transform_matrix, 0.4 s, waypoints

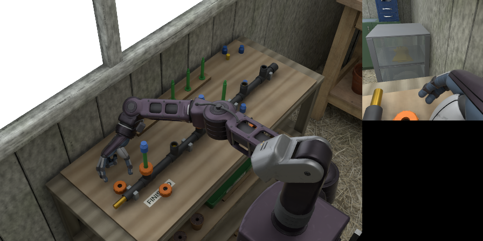R 553 29 935, -56 31 -77, 48 88 0, 60, tips 12 3 105, 20 76 105, 5 76 105, -8 34 55, -18 33 50. Base. Camera -64 437 1960, 45 -50 -74, -74 -67 1
matrix: -0.672 0.482 -0.562 0.553 0.371 0.876 0.308 0.029 0.641 -0.002 -0.767 0.935; gripper: 0.060; thumb: 0.012 0.003 0.105; index: 0.020 0.076 0.105; middle: 0.005 0.076 0.105; ring: -0.008 0.034 0.055; little: -0.018 0.033 0.050
base: 0.000 0.000 0.000

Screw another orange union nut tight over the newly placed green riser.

matrix: -0.673 0.483 -0.560 0.552 0.372 0.875 0.309 0.031 0.639 0.000 -0.769 0.929; thumb: 0.012 0.003 0.104
base: 0.000 0.000 -0.001
